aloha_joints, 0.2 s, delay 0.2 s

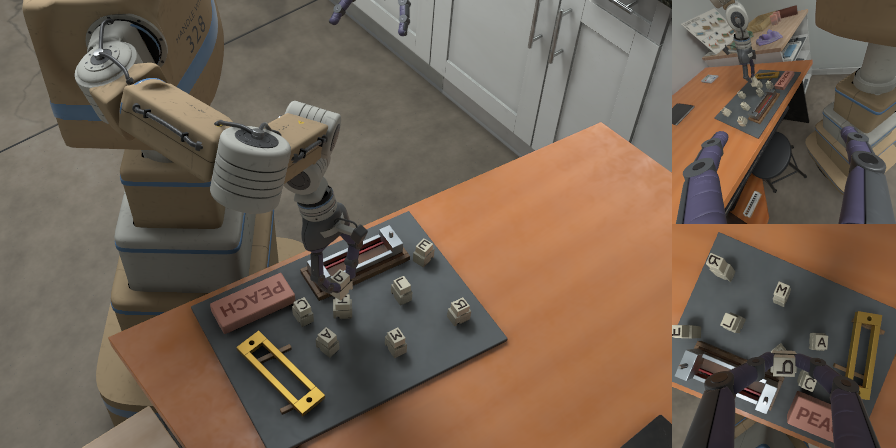R joints 105 47 -127 126 -70 -23 -65, 351 -364 871, 24 -19 -95, -62 -78 0, 19, tips 0 -18 146, 0 18 146. L joints 84 36 -77 82 -69 44 109, 386 100 1029, -30 -79 -54, -85 48 -23, 126, tips 0 75 146, 0 -74 147. Torso joints 510. Base. Camera 398 -1278 2137, -4 63 -78, 100 4 -2
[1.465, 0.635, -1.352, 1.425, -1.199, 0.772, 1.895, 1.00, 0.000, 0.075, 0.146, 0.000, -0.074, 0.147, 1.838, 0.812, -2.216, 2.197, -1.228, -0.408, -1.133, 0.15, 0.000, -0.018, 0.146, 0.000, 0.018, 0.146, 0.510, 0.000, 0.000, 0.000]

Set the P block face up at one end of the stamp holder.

[1.464, 0.635, -1.352, 1.425, -1.199, 0.772, 1.895, 1.00, 0.000, 0.075, 0.146, 0.000, -0.074, 0.147, 1.811, 0.886, -2.182, 2.306, -1.108, -0.491, -1.714, 0.04, 0.000, -0.006, 0.141, 0.000, 0.001, 0.139, 0.510, 0.000, 0.000, 0.000]
